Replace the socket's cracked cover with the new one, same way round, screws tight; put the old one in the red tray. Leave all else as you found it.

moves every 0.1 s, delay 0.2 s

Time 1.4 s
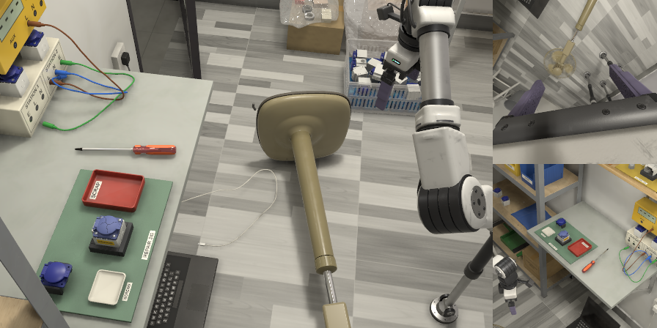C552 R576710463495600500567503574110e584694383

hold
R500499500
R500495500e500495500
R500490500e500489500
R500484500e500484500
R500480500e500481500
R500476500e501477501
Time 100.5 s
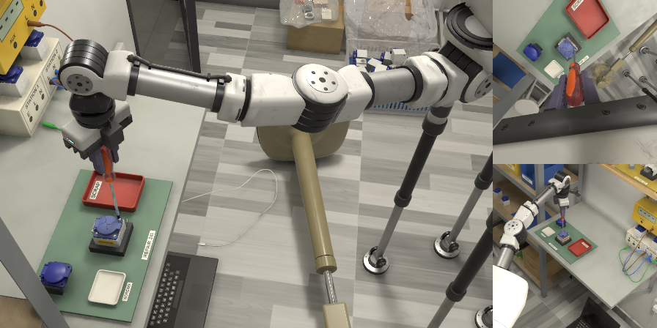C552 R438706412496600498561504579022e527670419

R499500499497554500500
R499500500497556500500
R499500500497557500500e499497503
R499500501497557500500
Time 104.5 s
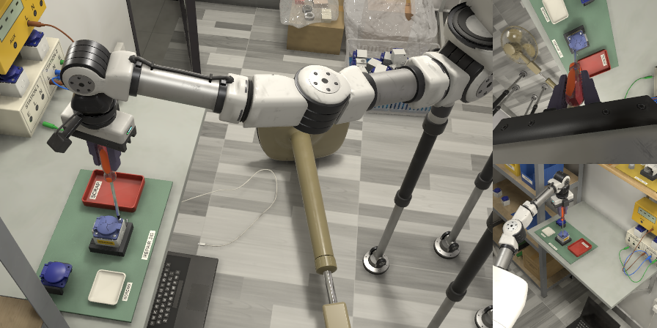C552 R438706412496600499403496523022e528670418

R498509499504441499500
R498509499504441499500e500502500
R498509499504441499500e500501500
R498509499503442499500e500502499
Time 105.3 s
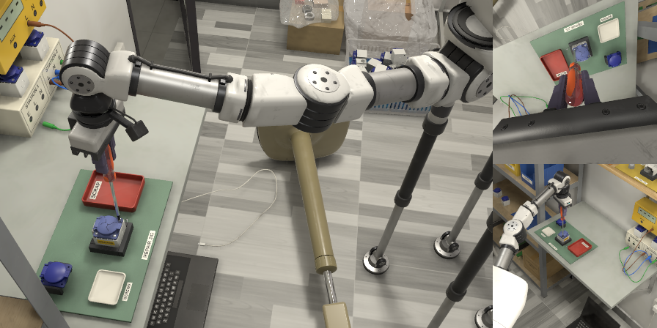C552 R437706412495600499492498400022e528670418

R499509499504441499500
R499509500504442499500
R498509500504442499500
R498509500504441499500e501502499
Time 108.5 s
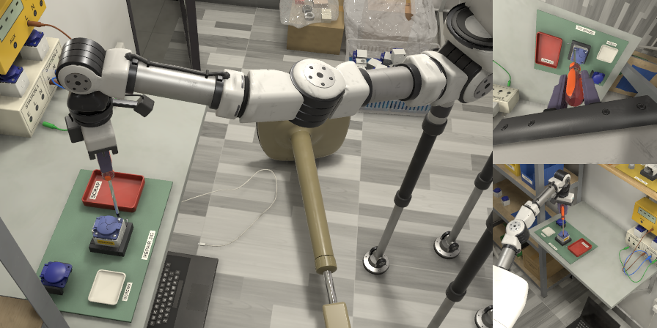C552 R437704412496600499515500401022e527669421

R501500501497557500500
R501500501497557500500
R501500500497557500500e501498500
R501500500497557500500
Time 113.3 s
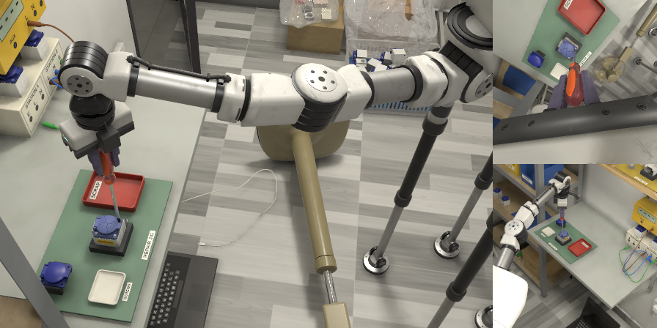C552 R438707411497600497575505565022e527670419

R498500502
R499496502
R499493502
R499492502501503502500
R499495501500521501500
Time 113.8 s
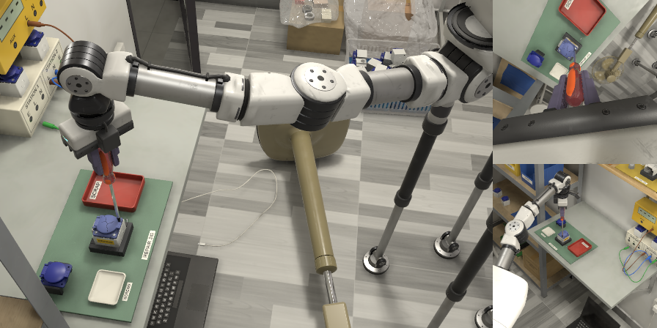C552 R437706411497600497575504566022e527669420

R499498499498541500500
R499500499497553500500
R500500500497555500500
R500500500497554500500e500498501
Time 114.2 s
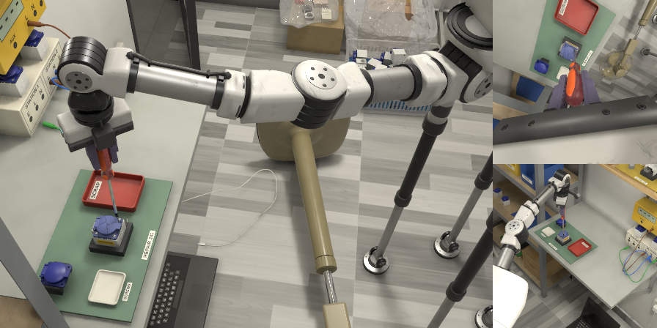C552 R437704412496600498594505533022e527669420

R500500501497554500500
R499499500497555500500
R500500500497555500500
R500500501497555500500
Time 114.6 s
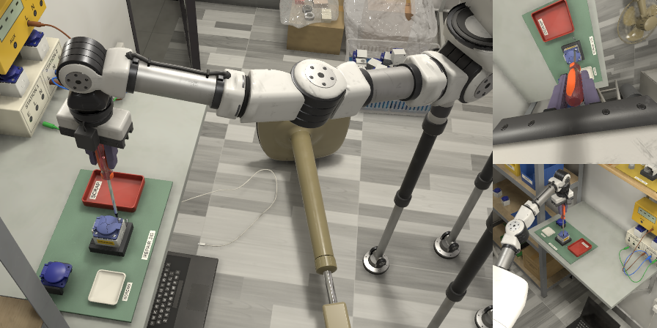C552 R437704412495600498594504466022e527669420

R500500501497555500500
R500500501497554500500e500497502
R500500500497554500500
R500499500497555500500
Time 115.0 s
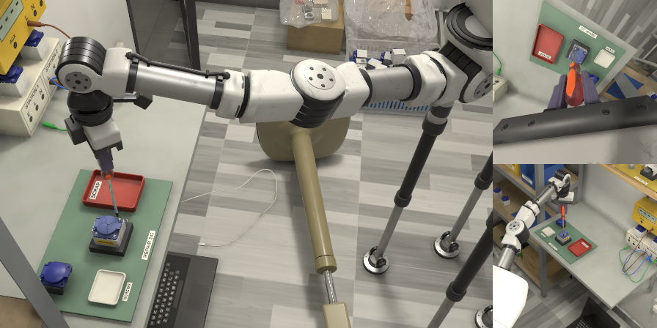C552 R437704412496600499533501406022e526669421

R501500501497555500500
R501500501497555500500
R501500500497555500500
R500500500497555500500e502498499
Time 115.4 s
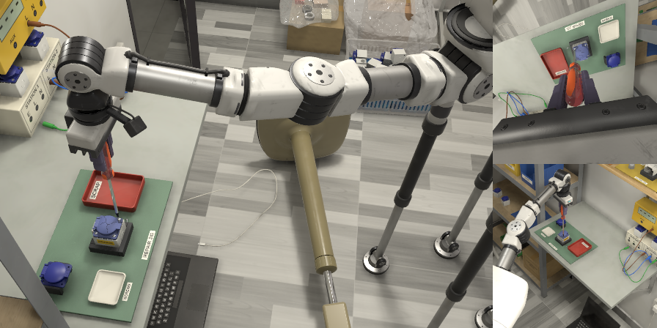C552 R437704412496600499458497409022e527669421

R500500500497555500500
R501499500497555500500
R501500500498555500500
R501500499498554500500
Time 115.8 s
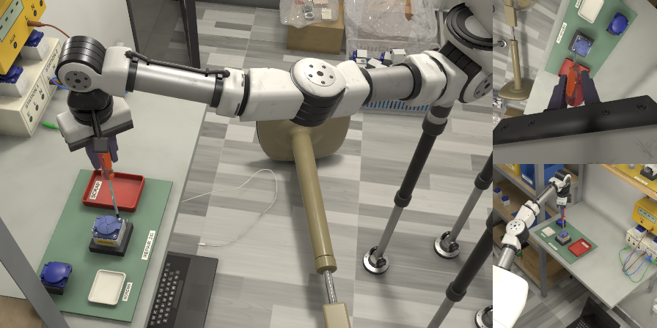C552 R437704412496600499406496466022e527669421

R501500500497554500500e503498497
R501500500497555501500
R501499499497552501500
R500500499499533500500
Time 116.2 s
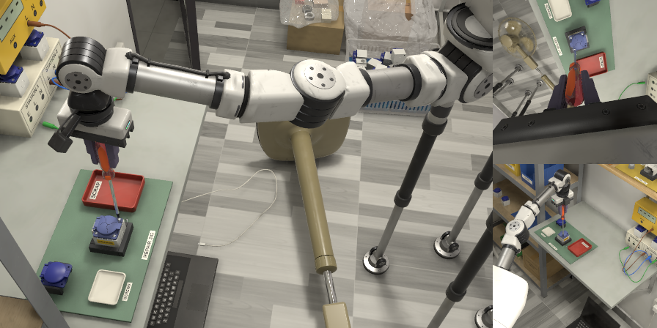C552 R437705412497600499406497533022e527669420

R500500500
R500500501500502500500
hold
hold
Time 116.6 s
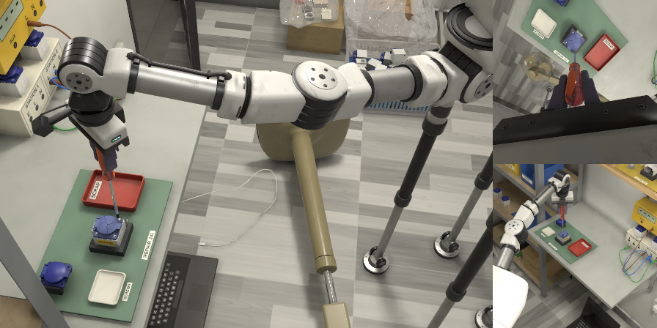C552 R438704412496600499432498573022e527669420

R501500500
R502500501
hold
R501501500
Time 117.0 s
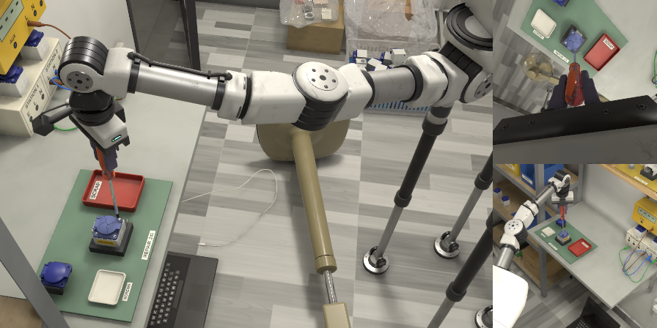C552 R438705412496600499432498574022e528669419

R500505500
R500509500
R500511500
R499514499500497500500
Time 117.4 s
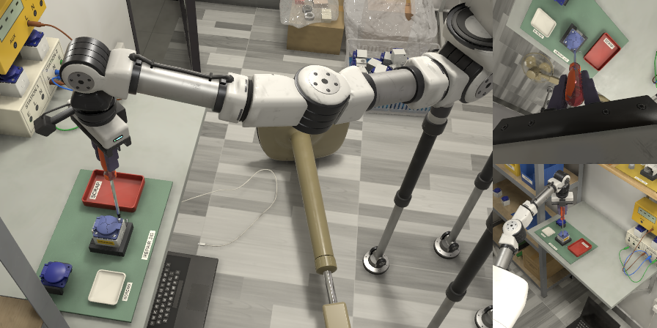C552 R438705412496600499432498574022e528670417

R498513500502479499500
R497513499503458499500e499505500
R497513500504447498500e500503501
R498513500504444499500e498504499
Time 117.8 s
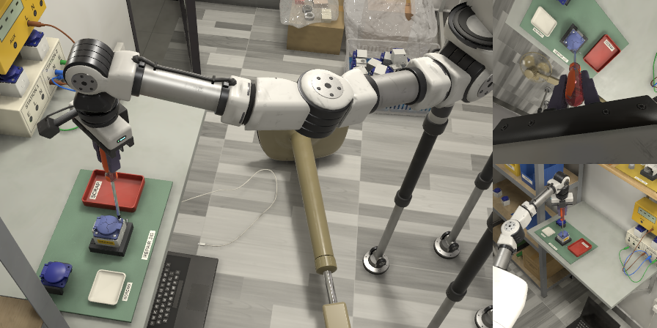C552 R438706412495600498420497560022e528670416

R498513500504444499500e498505499
R498513500504444499500e498506499
R497513499504444498500e499505502
R497513499504444498500e499505502
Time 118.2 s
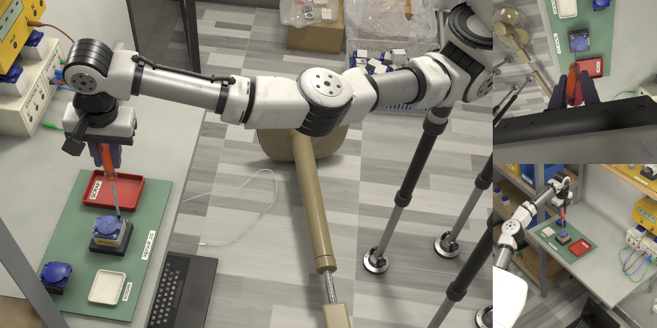C552 R438706412495600498401495487022e529670416

R498513499504444499500e498505499
R498513500504443499500e500506498
R498513499504443499500e498506499
R498513499504444498500e499505501
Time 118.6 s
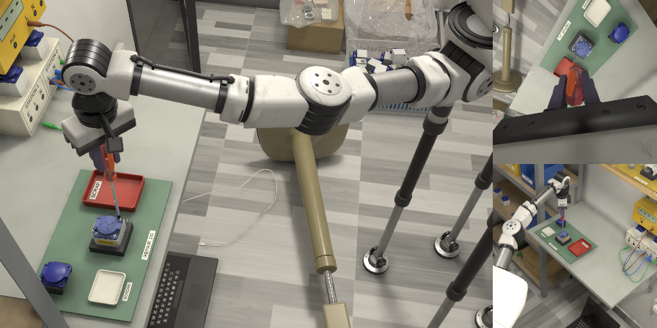C552 R438706412495600498431495428022e528670417

R498513499504444499500e498505499
R498513500504444499500e500505498
R498513499505444499500e499506498
R498513499505444499500e500506498
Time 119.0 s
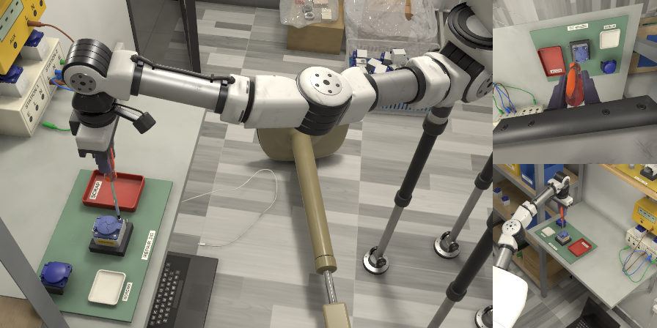C552 R438706412494600498512499401022e528670417

R498513500505443499500e500506498
R498513500504443499500e499505499
R498513500504444499500e499505499
R498513500504444499500e499506499
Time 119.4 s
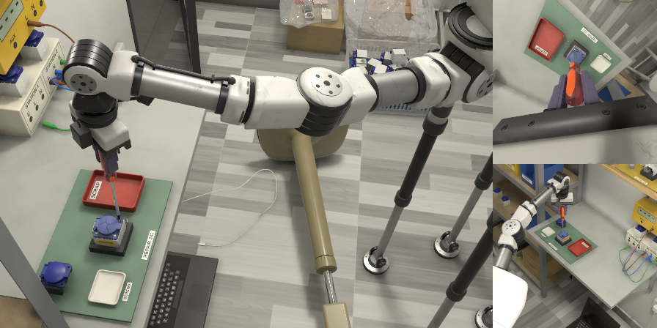C552 R438706412494600498572503431022e529670417

R498513500505444499500e499506498
R498513500505444499500e499506499
R498513500504444499500e500506499
R498513500504447499500e499506499
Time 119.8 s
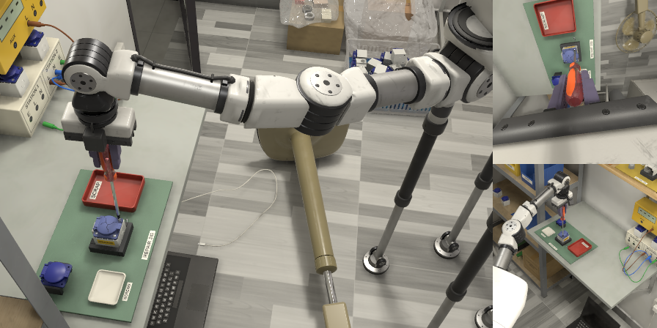C552 R438706412495600497600505502022e528670417

R497513500503465499500e501505499
hold
R497513500501497499500
hold
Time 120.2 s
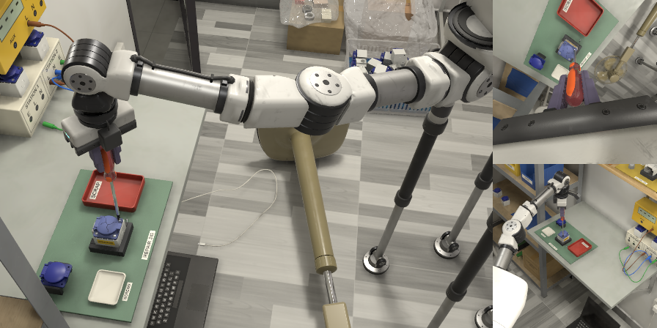C552 R438706412495600498577505564022e528670417

hold
R499508500500500500500
R499501500
R500491498500500501500
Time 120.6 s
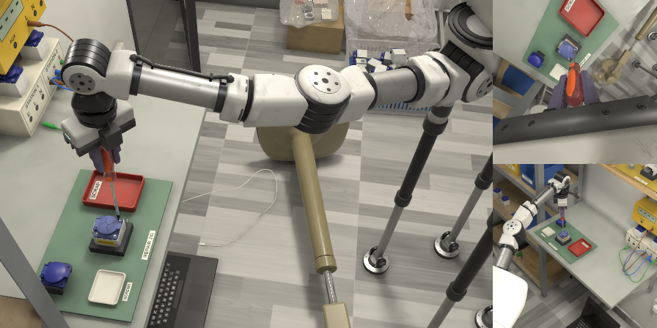C552 R438706412495600498575505566022e528670418

R500482495500500502500
R500480486499499504500
R498488476499497505500
R495499467498496506500
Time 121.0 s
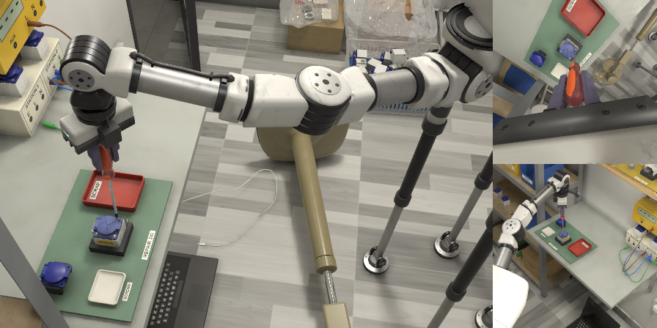C552 R438701410493600498575507566022e529667417

R494506464498495507500
R493514466498496506500
R493521468498496506500
R492527471498496505500
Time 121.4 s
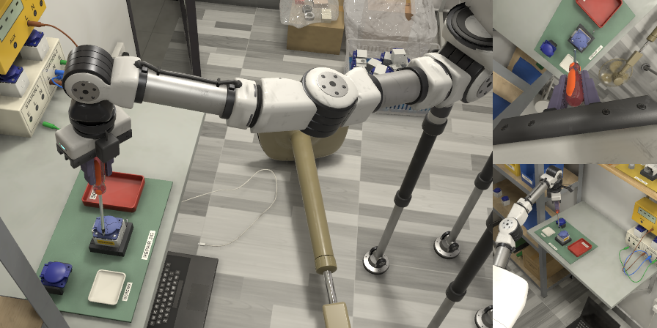C552 R436701397485599494570515570022e531669412

R493528472498496504500
R495526479498498503500
R497522487499499502500
R500516493500499500500
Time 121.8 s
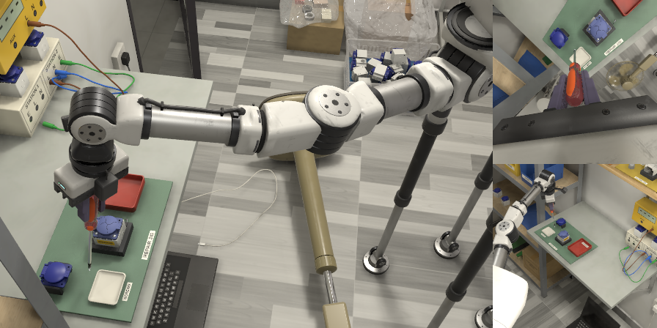C552 R433711387480598492566520573022e532673409

R504511495e500502497
R507506496501500497500e504499498
R510501495501500497500
R511500496501500496500
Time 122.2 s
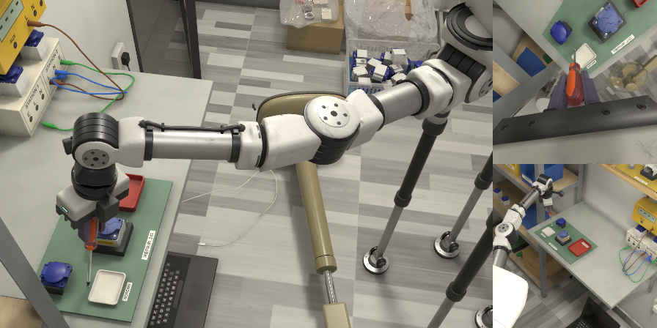C552 R433718383479597491565521573022e533677407

R511502496501500496500
R511501495502500496500
R510501495502500496500
R510501495501500497500
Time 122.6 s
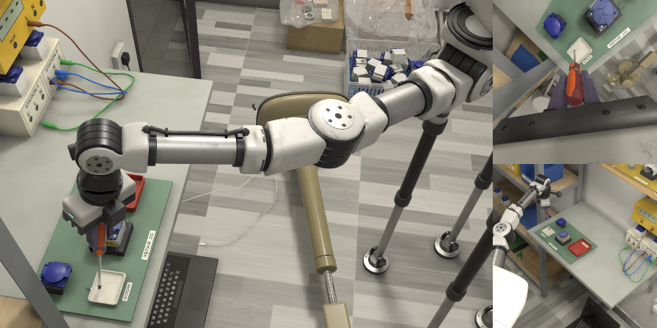C552 R437719381484598492565517574022e534677405

R508501497501500497500
R508500496501500497500
R507499498
R506499497501500498500
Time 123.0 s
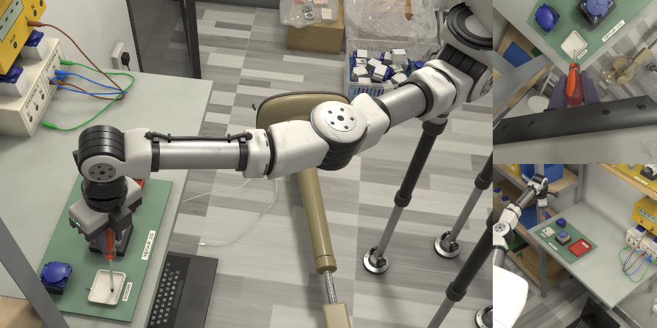C552 R442719379489599494566512574022e535676405

R506498498501500498500
R507496498
R507493498
R506492498
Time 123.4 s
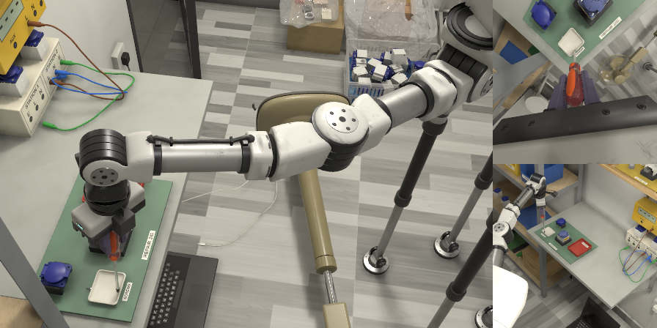C552 R443718378490599496566510574022e536676403

R501492501
R500495501
hold
hold
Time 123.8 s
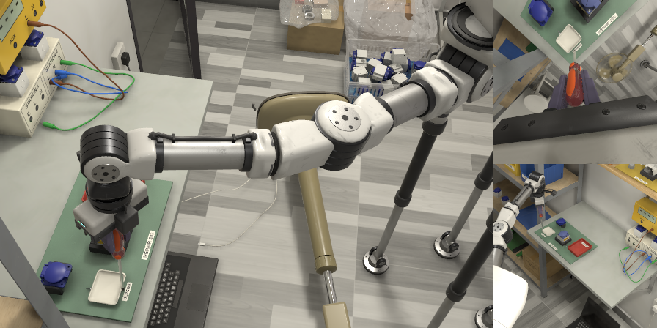C552 R445715377492600496566509574022e536675404

hold
R496499501499498501500
R491498503499496503500
R484498504499492506500
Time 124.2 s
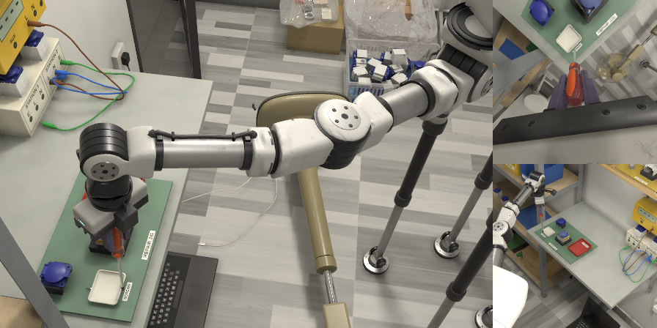C552 R445715377492600496566509574022e536675404

R480500505499490508500
R480503505499490508500
R482505504499491507500
R486504502499493505500
